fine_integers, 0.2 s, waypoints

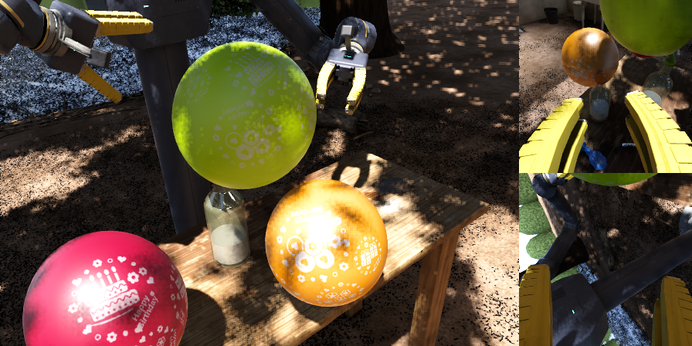R 373 -237 457, -30 83 -48, -21 -54 -81, 110. L 533 140 301, 43 -80 -41, -83 -53 16, 46. Camera 1089 -509 616, -69 52 -49, 64 77 -8
37311,-23715,45706,-21000,515,4488,11009,53341,13951,30145,19861,-9604,11536,4629

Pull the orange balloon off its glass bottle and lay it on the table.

35510,-23119,45406,-19248,1043,7128,11014,55214,10943,27645,19538,-9971,12362,4559
